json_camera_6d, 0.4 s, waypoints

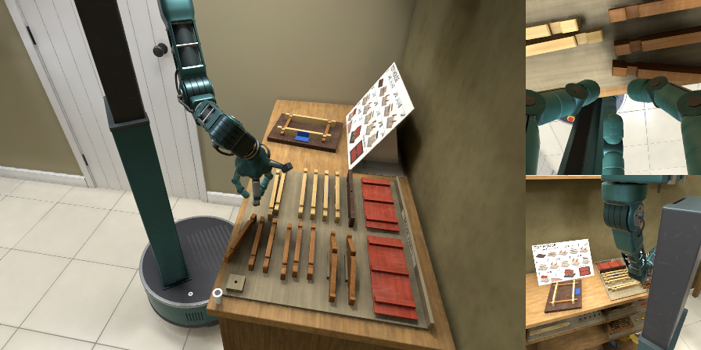R -24 57 885, 1 79 62, -76 40 -50, 29, tips 0 -22 152, 20 11 153, -20 11 152. Base. Camera 704, 0 -78 -62
{"arm": {"position": [-0.024, 0.057, 0.885], "rotation": [0.646, 0.470, -0.602, -0.764, 0.403, -0.504], "gripper": 0.029, "thumb": [0.000, -0.022, 0.152], "index": [0.020, 0.011, 0.153], "middle": [-0.020, 0.011, 0.152]}, "base": [0.000, 0.000, 0.000]}

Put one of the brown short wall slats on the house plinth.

{"arm": {"position": [-0.058, 0.120, 0.835], "rotation": [0.573, 0.502, -0.648, -0.820, 0.357, -0.448], "gripper": 0.029, "thumb": [0.000, -0.022, 0.152], "index": [0.019, 0.011, 0.153], "middle": [-0.020, 0.011, 0.152]}, "base": [0.000, 0.000, 0.000]}
